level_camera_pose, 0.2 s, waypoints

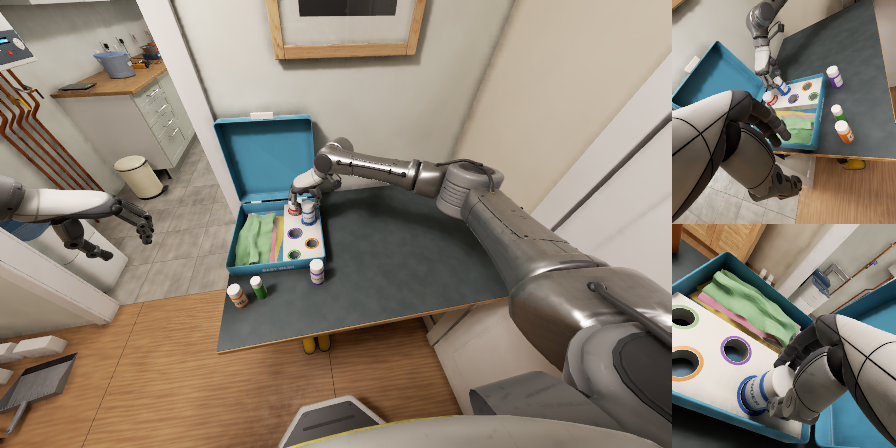R -102 522 591, 0 99 10, -100 0 -1, 36, tips 14 22 134, 26 72 136, 7 75 135, -11 46 60. L -416 349 277, 0 100 0, -70 0 -71, 48, tips 13 -19 134, 25 -83 135, 7 -83 135, -11 -83 131. Base. Head -12 46. Camera 633, 0 72 69, 100 0 0
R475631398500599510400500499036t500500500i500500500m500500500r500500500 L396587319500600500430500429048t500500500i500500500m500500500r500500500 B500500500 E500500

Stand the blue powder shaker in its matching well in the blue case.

R474632398500599510400500499021t499522495i498489497m499490497
